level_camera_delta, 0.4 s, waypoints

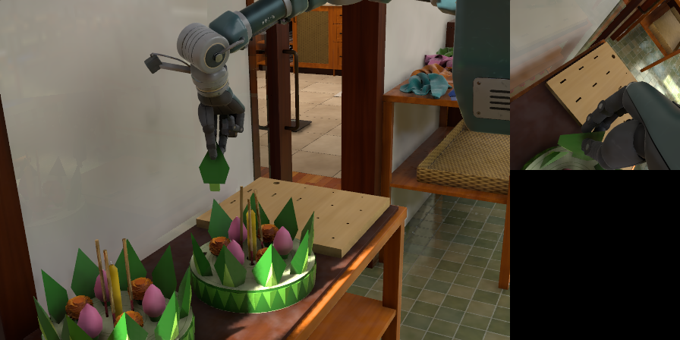R -93 373 1158, -3 98 -17, 23 17 96, 3, tips 15 37 124, 24 54 126, 7 55 125, -10 41 61, -21 40 55. Base. Camera 601, -1 34 94, 100 4 0

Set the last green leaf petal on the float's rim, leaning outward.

R480490460500422501498t500504498i500498500m500498499r500500500l500500500 B500500500
